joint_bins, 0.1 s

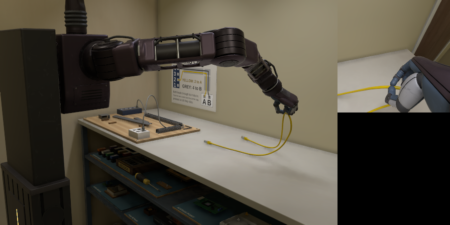R joints 104 53 -123 78 59 -47 111, 642 -365 1046, 36 25 -90, 54 -84 -1, 0, tips 15 29 91, 16 43 92, 5 38 54, -8 36 48, -18 35 43. Torso joints 737. Base. Camera -422 -962 1287, 64 74 -20, 75 -66 0

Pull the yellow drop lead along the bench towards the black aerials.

118 126 128 116 131 137 119 1 128 128 128 128 128 128 128 128 128 128 128 128 128 128 128 128 128 128 128
